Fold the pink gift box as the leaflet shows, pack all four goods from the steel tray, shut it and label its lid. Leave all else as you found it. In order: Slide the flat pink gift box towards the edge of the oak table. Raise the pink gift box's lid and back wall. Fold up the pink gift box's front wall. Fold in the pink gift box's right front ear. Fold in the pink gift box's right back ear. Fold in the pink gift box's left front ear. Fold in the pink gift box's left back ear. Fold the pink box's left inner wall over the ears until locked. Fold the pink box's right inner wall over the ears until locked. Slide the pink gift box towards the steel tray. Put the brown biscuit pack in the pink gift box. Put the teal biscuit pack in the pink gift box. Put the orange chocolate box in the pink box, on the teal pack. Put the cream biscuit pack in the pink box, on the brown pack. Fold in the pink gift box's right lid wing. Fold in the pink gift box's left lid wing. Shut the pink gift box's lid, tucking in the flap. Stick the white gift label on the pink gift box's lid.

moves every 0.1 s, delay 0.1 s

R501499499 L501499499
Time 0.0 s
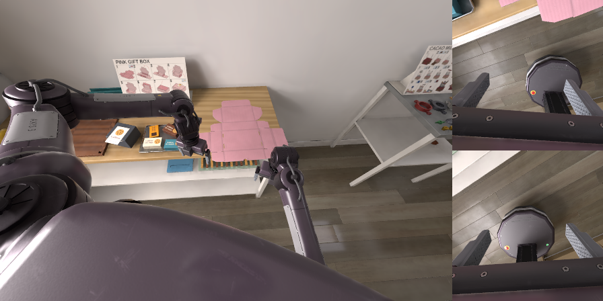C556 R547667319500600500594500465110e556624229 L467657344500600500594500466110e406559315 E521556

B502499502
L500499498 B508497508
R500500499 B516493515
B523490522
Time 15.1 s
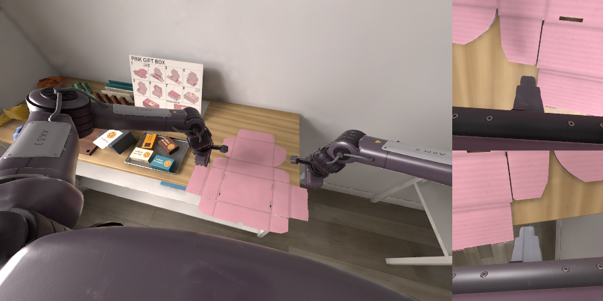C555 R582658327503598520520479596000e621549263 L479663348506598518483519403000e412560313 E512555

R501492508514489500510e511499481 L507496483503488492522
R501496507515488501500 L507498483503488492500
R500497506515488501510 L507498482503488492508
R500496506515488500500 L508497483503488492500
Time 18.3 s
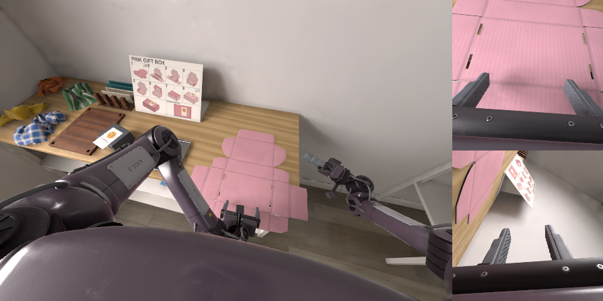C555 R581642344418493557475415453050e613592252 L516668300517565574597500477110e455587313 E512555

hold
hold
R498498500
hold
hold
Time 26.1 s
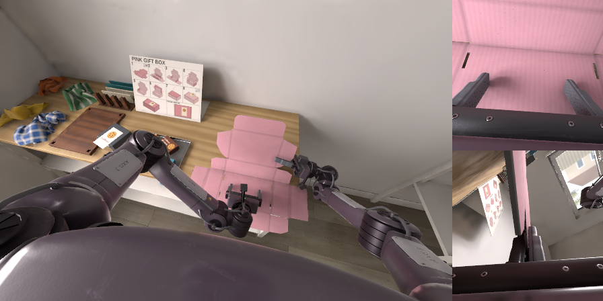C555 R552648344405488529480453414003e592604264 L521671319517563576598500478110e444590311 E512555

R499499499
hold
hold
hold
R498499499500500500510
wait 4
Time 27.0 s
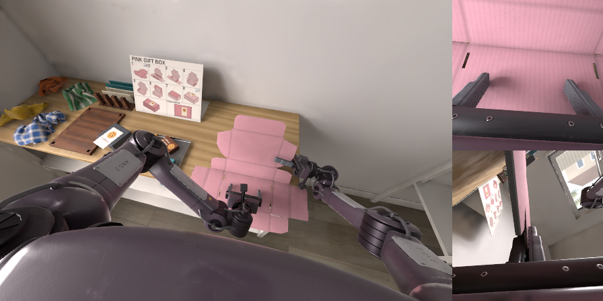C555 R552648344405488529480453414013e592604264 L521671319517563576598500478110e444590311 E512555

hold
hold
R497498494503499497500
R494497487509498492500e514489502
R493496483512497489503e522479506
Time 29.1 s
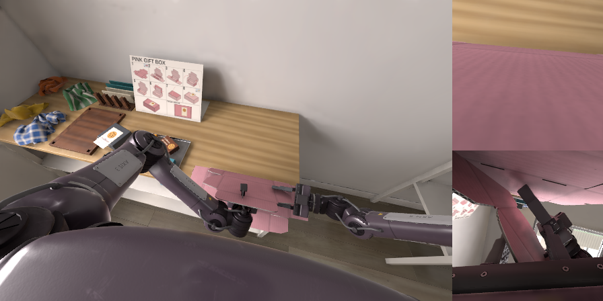C555 R544654307408525529479532408046e623566257 L521670320517563576597500478110e444590312 E512555

hold
hold
hold
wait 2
R501490511493499504500e501502496
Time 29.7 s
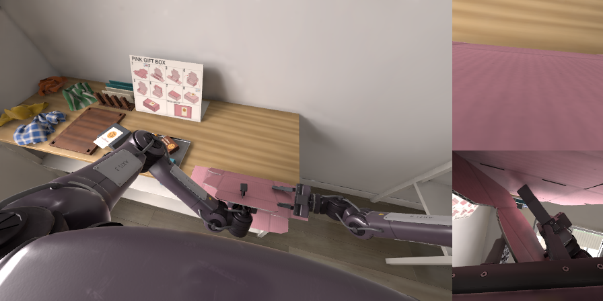C555 R544654307408525529479532408046e623565257 L521670320517563576597500478110e444590312 E512555

R504481524488498509518e502505493
R508480532487498509500e500509495
R510485534486499508528
R510490533485500507500
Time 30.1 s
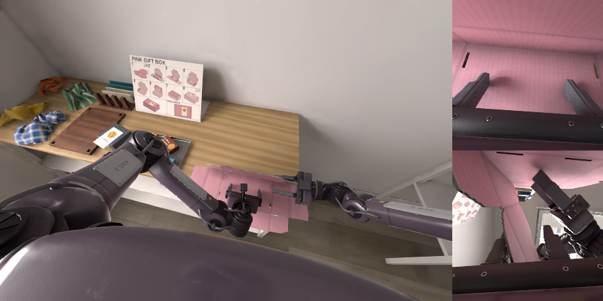C555 R547647319404518523479511403055e623569256 L521670320517563576597500478110e444590312 E512555

R510496530485500506525
R513498527486500505500
R518498523488500504500
R529498513494501503500
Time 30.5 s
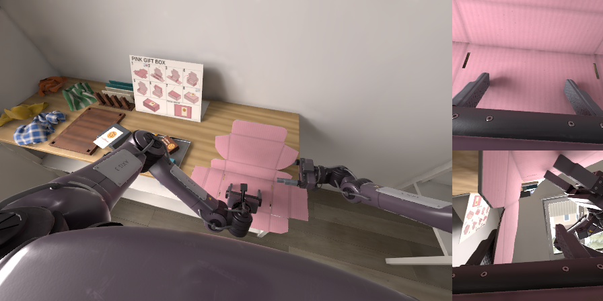C555 R553646331403514519479488403080e620575259 L521670320517563576598500478110e444590312 E512555

R540499504498501501500
R546499499
R543498499499500500494 L497506498498500501478
R526498496494503500500 L494495499497503502500
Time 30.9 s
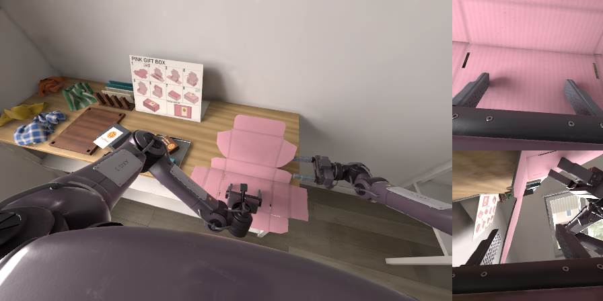C555 R572645332403514519479485403080e620578256 L520670319517563576598500478110e443590312 E512555

R508498492487507501488 L493484501497506503475
R501497490484508502500 L495484502497511503500
R501497488484508501490 L497493500497515505471
R501497489484508501500 L499499500497517506500
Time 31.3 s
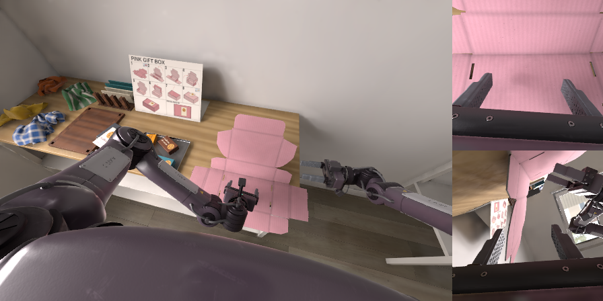C555 R575644328405517527469464412062e625572249 L519666320525568569593505463087e432587311 E512555

R502499490485507502500 L499500501496516505500
R501500494491504501500 L499500501497510503500
R499499498497501500500
hold
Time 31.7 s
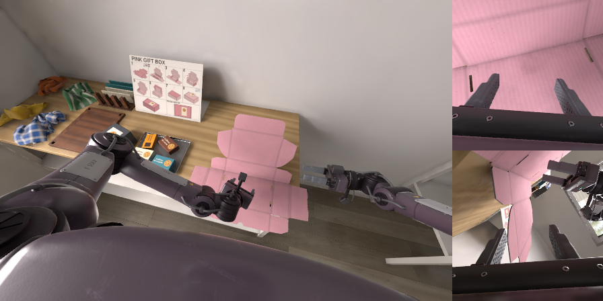C555 R576644326407520530464451421062e627569245 L519666321531572562585508448081e423588308 E512555

R499500499 L499500499
hold
hold
R500499495493503500494 L499500500499507502496
R502499491486507501488 L499500501497514505492e481499492
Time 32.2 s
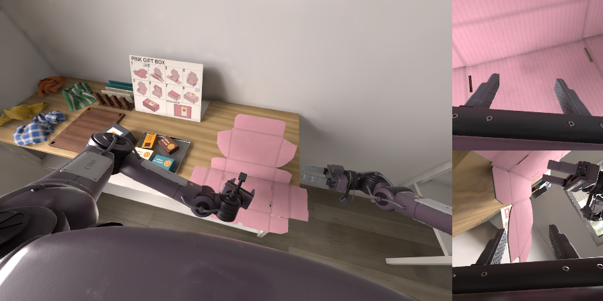C555 R576644326407521530463450422062e627568244 L519666320532572562585508447081e422588307 E512555

R502498489483508502500 L497500501496517506500
R501498489483508502489 L497500501496517506488
R502499489484508501500 L497501502496517506500
R503499489484507501494 L498500502496517506496e495491503
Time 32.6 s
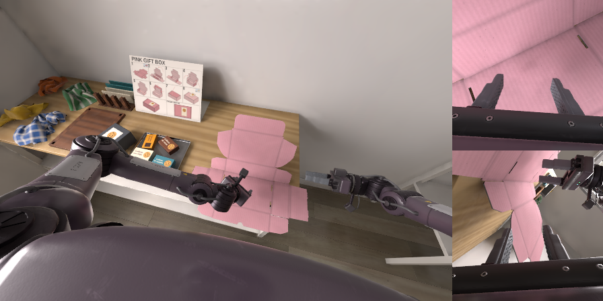C555 R578644321411527536456431442043e630564238 L519666321539578548568511427069e415587305 E512555

R502498489484507502500 L498500502496517506500
R502499489483508502494 L498500502496517506496
R502499489483508501500 L497500501496517505500
R502498489484507501494 L497499501497517505496
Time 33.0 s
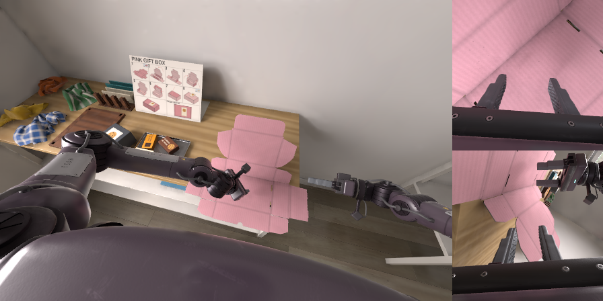C555 R579644317414534538453418467031e631560231 L518666322542585533545511411061e414582307 E512555

R502498489484507501500 L497499501497517506500e508487511
R502499489484508501493 L497499501496517506497
R502499488484508502500 L497500502496517506500
R502498488483507502494 L497500501496517506496
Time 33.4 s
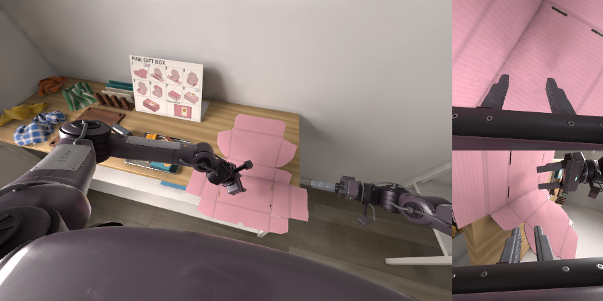C555 R580644312418542539452413494018e632557225 L517666323541590517520509402054e417577311 E512555

R502499488483507501500 L496499501496517506500
R501499488484508501496 L496499501496517506496
R500499487484508502500 L496499501496517506500
R499500487484508502493 L496500501497516506500
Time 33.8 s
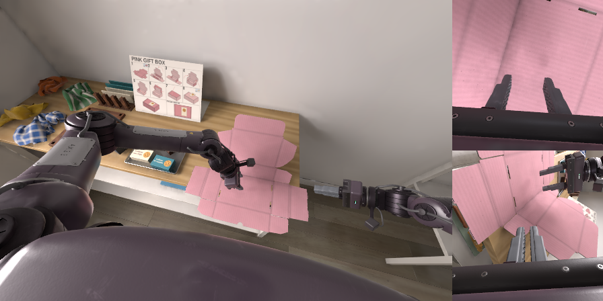C555 R582644307422550537455414522007e632555220 L516666324535594501493504400046e423574315 E512555

R496501485485508501500 L496508501498511504500
R493502483485509501500 L497516500499506502500
R489503483488512502500 L498518499
R486505482491515502500 L499515499
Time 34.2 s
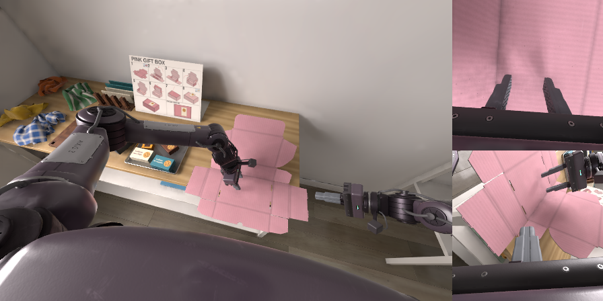C555 R580645301425557535462421547000e631553214 L515671325530595493478500402046e427575316 E512555

R483507479492516502500 L499508499
R482508480492516502500
R482508481492516501500 L499509499
R481508480492516501500
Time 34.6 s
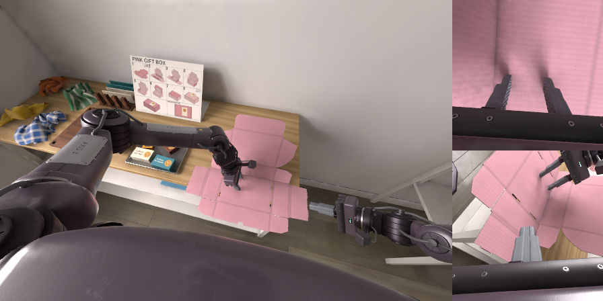C555 R573648293433560545478427564000e630551207 L515672326530595493478500402046e428575317 E512555

R480509478492516502500
R480509478492517502500
R481508478492516501500
R481508478492516501500
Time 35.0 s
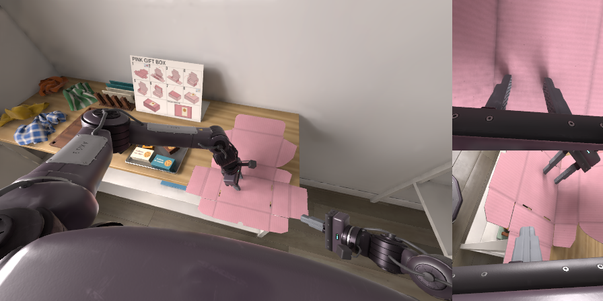C555 R565652283445564553498435576000e629549204 L515672326530595493478500402046e428575317 E512555

R481509478492516502500
R481509478492516502500e504507513
R480510479492516501500
R478513481492515501500
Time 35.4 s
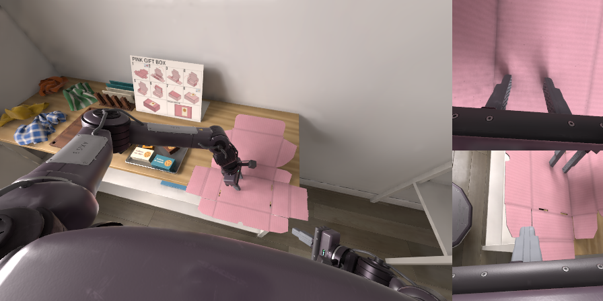C555 R557657273457570557519446582000e630553209 L515672326530595493478500402046e429575317 E512555

R474519486494511501500e502536526
R470524492497507501500 Le502502501
R464531496
R462535501
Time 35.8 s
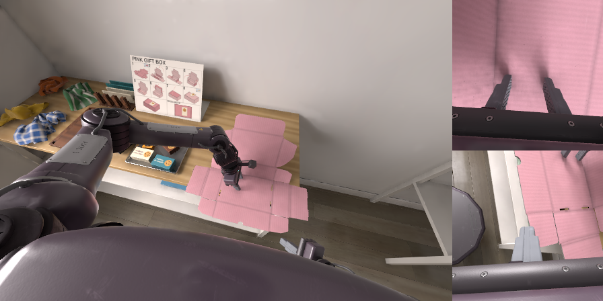C555 R545665268464574557532452582000e629572222 L515672326530595493478500402046e429574317 E512555

R463535503
R464533505
R469523513
R474511522
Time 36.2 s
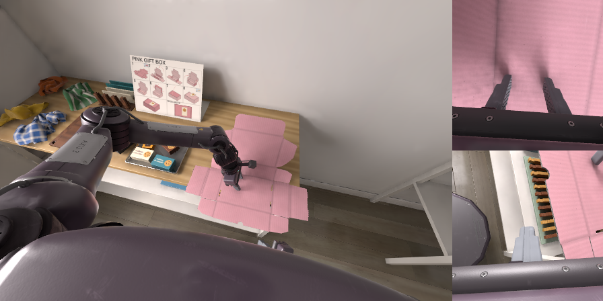C555 R530680270464573557532452582000e619593232 L515672326530595493478500402046e429574317 E512555

R477504529
R481501530
R489499518
R496499506
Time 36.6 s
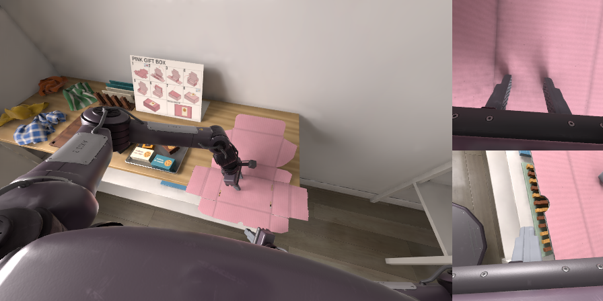C555 R520682282464573557532452582000e614598238 L516672326530595493478500402046e429574317 E512555

hold
hold
hold
hold
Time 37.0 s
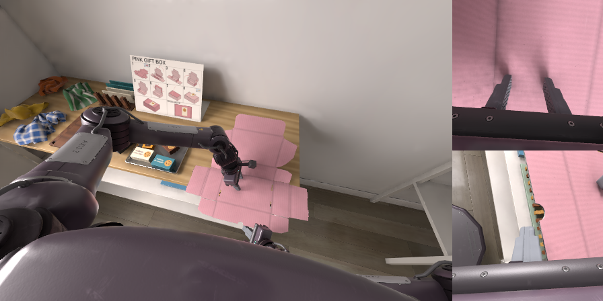C555 R520682282464574557532452582000e614598239 L516672326530595493478500402046e429574317 E512555

R501500500
hold
R501501501
hold
R500500500
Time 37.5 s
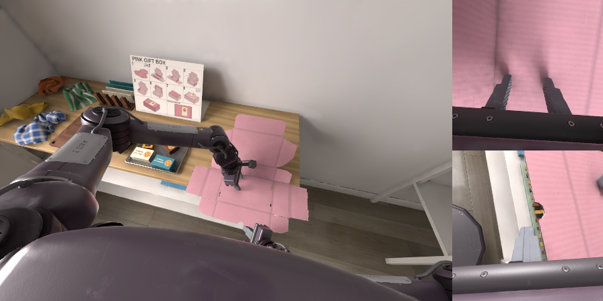C555 R520682282464574557532452582000e615598239 L516672326530595493478500402046e429574317 E512555

hold
R500494503
R502484509
R503476511
R502472512e509486504
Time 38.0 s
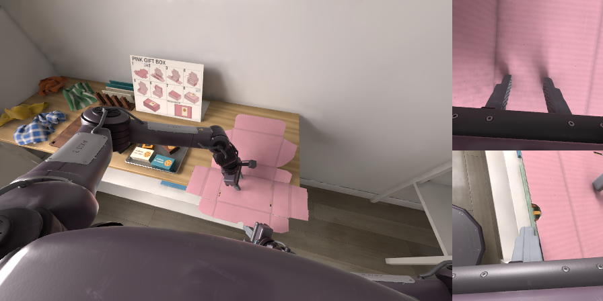C555 R521678284464574557531452582000e617594239 L516672326530595494478500402046e429574317 E512555

R501470512
R501471513
R503475517
R505479522
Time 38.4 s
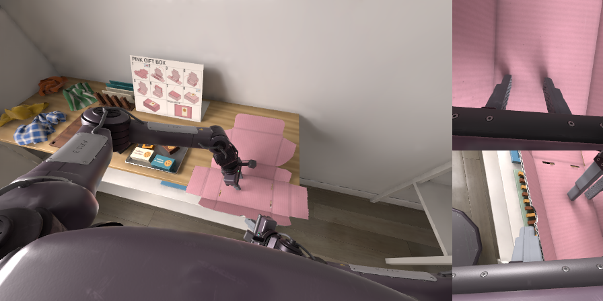C555 R521667288464574557531452582000e620589239 L516672326530595494478500402046e429574317 E512555

R506485525
R506490528
R506496529
R506501526
